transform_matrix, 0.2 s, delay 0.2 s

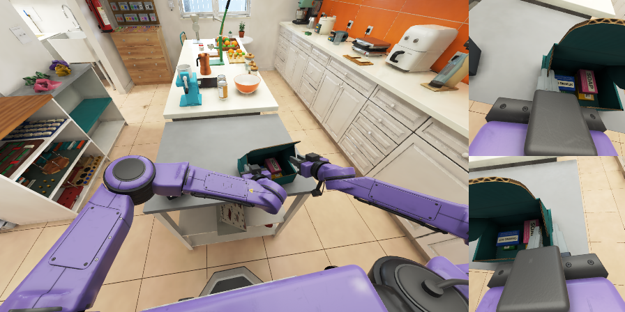R 498 -337 999, 84 10 -53, 13 -99 2, 24. L 487 -128 995, 86 6 -50, 6 -100 -2, 2. Base. Head -10 49. Camera 128 -13 1496, 65 -11 -75, -17 -99 0
right matrix: 0.521 0.134 0.843 0.498 0.090 -0.991 0.102 -0.337 0.849 0.022 -0.528 0.999; gripper: 0.024
left matrix: 0.502 0.059 0.863 0.487 0.015 -0.998 0.060 -0.128 0.865 -0.018 -0.502 0.995; gripper: 0.002
base: 0.000 0.000 0.000
head: -0.168 0.851

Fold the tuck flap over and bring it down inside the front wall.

right matrix: 0.540 0.443 0.715 0.451 0.439 -0.874 0.209 -0.360 0.717 0.201 -0.667 1.076; gripper: 0.050
left matrix: 0.502 0.059 0.863 0.487 0.016 -0.998 0.059 -0.128 0.865 -0.016 -0.502 0.995; gripper: 0.000
